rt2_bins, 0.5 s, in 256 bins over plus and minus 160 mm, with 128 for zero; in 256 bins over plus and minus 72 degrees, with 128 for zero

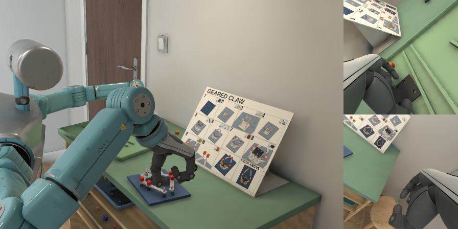R 490 -392 208, 0 0 -100, 99 15 0, 8, tips 18 30 107, 18 63 108, 6 43 74. L 650 422 14, 0 1 -100, -61 79 1, 32, tips 16 -15 108, 15 -79 109, 6 -44 74. Base. Camera 272 -1008 574, 30 90 -30, 95 -30 5

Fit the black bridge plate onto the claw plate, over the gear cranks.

0 128 128 128 128 128 128 234 128 128 128 128 128 128 128 128 128 128 127 120 128 128 128 174 128 126 127 129 130 127 128 128 128 128 128 128
